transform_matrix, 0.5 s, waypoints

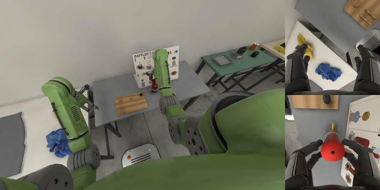R 571 -286 119, 0 0 -100, 100 5 0, 50, tips 19 -32 146, 18 33 147, -18 33 146, -18 -32 147. L 483 235 196, 26 3 -97, -76 -61 -22, 126, tips 18 74 147, 18 -74 147, -18 -74 147, -18 74 147. Base. Head -17 57. Camera 100 -21 754, 51 -16 -84, -30 -95 0
right matrix: -0.050 0.999 -0.003 0.571 0.999 0.050 0.000 -0.286 0.000 -0.003 -1.000 0.119; gripper: 0.050; thumb: 0.019 -0.032 0.146; index: 0.018 0.033 0.147; middle: -0.018 0.033 0.146; ring: -0.018 -0.032 0.147
left matrix: 0.597 -0.760 0.256 0.483 -0.791 -0.612 0.026 0.235 0.137 -0.218 -0.966 0.196; gripper: 0.126; thumb: 0.018 0.074 0.147; index: 0.018 -0.074 0.147; middle: -0.018 -0.074 0.147; ring: -0.018 0.074 0.147
base: 0.000 0.000 0.000
head: -0.305 1.003

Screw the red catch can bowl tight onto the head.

right matrix: -0.951 0.310 -0.005 0.571 0.310 0.951 -0.001 -0.286 0.004 -0.003 -1.000 0.119; thumb: 0.019 -0.033 0.146; index: 0.018 0.034 0.147; middle: -0.018 0.032 0.146; ring: -0.018 -0.032 0.146
left matrix: 0.597 -0.760 0.257 0.483 -0.790 -0.612 0.025 0.235 0.138 -0.218 -0.966 0.196
